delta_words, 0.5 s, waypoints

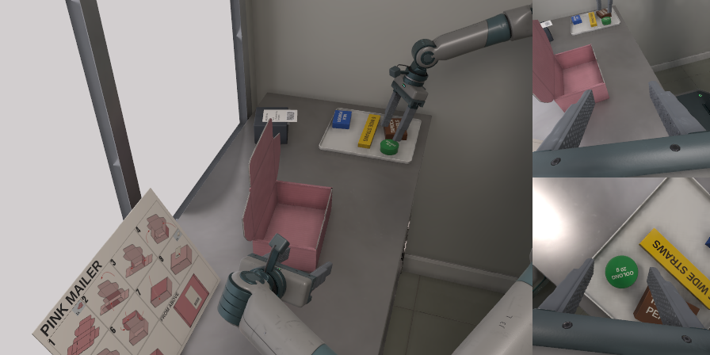R 357 966 1472, -30 95 -9, -26 1 97, 79. L 47 805 765, 41 49 76, 88 0 -48, 80. Base. Camera 1051, -2 61 79, 100 4 0

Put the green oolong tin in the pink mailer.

R right 2 down 45 away 3 ccw 1 L right 0 tipaway 0 B500500500
